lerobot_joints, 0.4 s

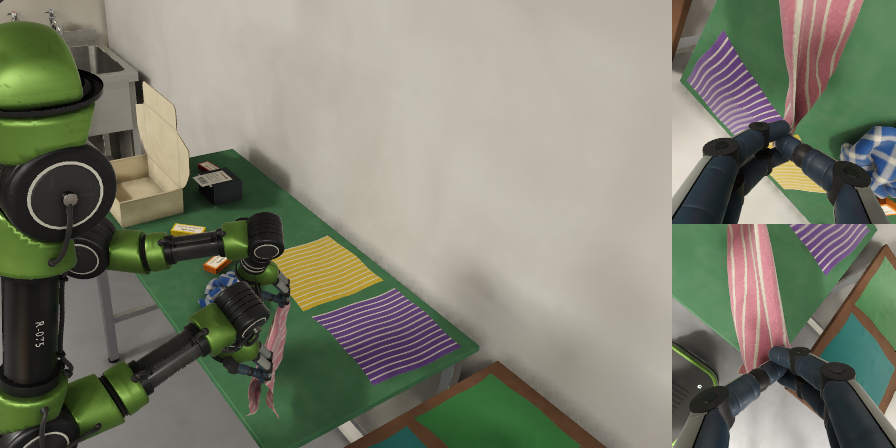R joints -5 -18 122 25 -101 44, 416 -157 192, 53 -1 -85, 64 -65 41, 0, tips 0 -7 144, 12 -4 145, -12 0 146. L joints -31 16 85 -22 -113 -9, 568 18 192, 52 0 -85, -65 65 -40, 0, tips 0 1 143, 12 -3 147, -12 2 145. Torso joints 842. Base. Camera -47 -890 1071, 55 65 -52, 80 -60 9
{"right_j1.pos": -4.5, "right_j2.pos": -17.8, "right_j3.pos": 121.6, "right_j4.pos": 24.6, "right_j5.pos": -101.2, "right_j6.pos": 43.6, "right_grip.pos": 0, "right_thumb_x.pos": 0.0, "right_thumb_y.pos": -6.7, "right_thumb_z.pos": 143.6, "right_index_x.pos": 11.5, "right_index_y.pos": -4.4, "right_index_z.pos": 144.6, "right_middle_x.pos": -11.5, "right_middle_y.pos": -0.5, "right_middle_z.pos": 145.9, "left_j1.pos": -30.8, "left_j2.pos": 15.9, "left_j3.pos": 84.9, "left_j4.pos": -22.4, "left_j5.pos": -113.0, "left_j6.pos": -9.4, "left_grip.pos": 0, "left_thumb_x.pos": 0.0, "left_thumb_y.pos": 1.4, "left_thumb_z.pos": 142.8, "left_index_x.pos": 11.5, "left_index_y.pos": -3.4, "left_index_z.pos": 146.5, "left_middle_x.pos": -11.5, "left_middle_y.pos": 1.7, "left_middle_z.pos": 145.1, "t1.pos": 842.4, "forward.pos": 0.0, "left.pos": 0.0, "turn_left.pos": 0.0}

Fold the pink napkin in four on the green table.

{"right_j1.pos": -3.7, "right_j2.pos": -20.4, "right_j3.pos": 123.4, "right_j4.pos": 31.3, "right_j5.pos": -98.2, "right_j6.pos": 56.1, "right_grip.pos": 0, "right_thumb_x.pos": 0.0, "right_thumb_y.pos": 18.0, "right_thumb_z.pos": 128.5, "right_index_x.pos": 11.5, "right_index_y.pos": -21.4, "right_index_z.pos": 133.6, "right_middle_x.pos": -11.5, "right_middle_y.pos": -22.0, "right_middle_z.pos": 132.5, "left_j1.pos": -33.7, "left_j2.pos": 22.7, "left_j3.pos": 74.9, "left_j4.pos": -28.3, "left_j5.pos": -112.5, "left_j6.pos": -20.3, "left_grip.pos": 0, "left_thumb_x.pos": 0.0, "left_thumb_y.pos": -21.1, "left_thumb_z.pos": 128.0, "left_index_x.pos": 11.5, "left_index_y.pos": 18.7, "left_index_z.pos": 134.1, "left_middle_x.pos": -11.5, "left_middle_y.pos": 21.2, "left_middle_z.pos": 133.2, "t1.pos": 842.4, "forward.pos": 0.0, "left.pos": 0.0, "turn_left.pos": 0.0}
